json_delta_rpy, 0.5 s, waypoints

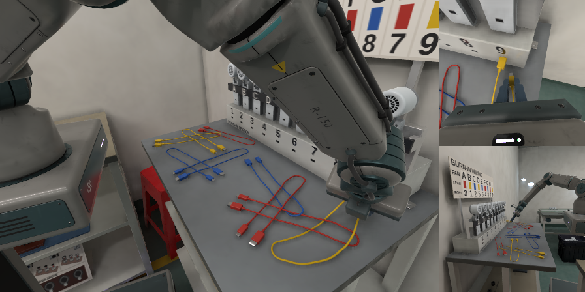R 675 -232 834, 50 27 -82, 48 -88 0, 11. Camera 310 -468 1173, 26 85 -46, 94 -32 -7

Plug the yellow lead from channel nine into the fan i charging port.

{"arm": {"position": {"x": -14.3, "y": 21.7, "z": 90.9}, "rotation": {"roll": 0.3, "pitch": 0.1, "yaw": -14.3}, "grip": 0.00}}
